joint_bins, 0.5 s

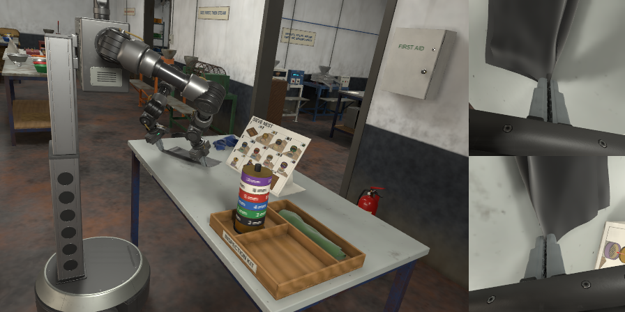R joints 68 26 -120 96 -24 -37 23, 511 -129 35, 41 23 -88, 76 44 47, 3. L joints 70 -10 -139 106 -81 -44 -17, 360 132 34, 41 23 -88, -77 -44 -47, 3. Torso joints 885. Base. Camera -119 -1567 654, 46 82 -34, 89 -45 12

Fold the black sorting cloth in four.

127 130 122 131 135 125 126 7 123 124 127 125 125 127 134 10 128 128 128 128
